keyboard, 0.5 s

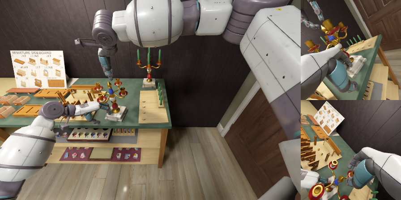R -220 279 555, 0 100 0, -41 0 91, 31, tips 21 32 154, 34 84 154, 9 83 155. L -296 526 475, 25 93 26, -68 36 -63, 61, tips 22 -17 153, 30 -99 154, 6 -99 154. Base. Head -24 40. Camera 569, 0 64 77, 100 0 0

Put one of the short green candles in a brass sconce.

R> d9 r1 w24 q20 L> x15
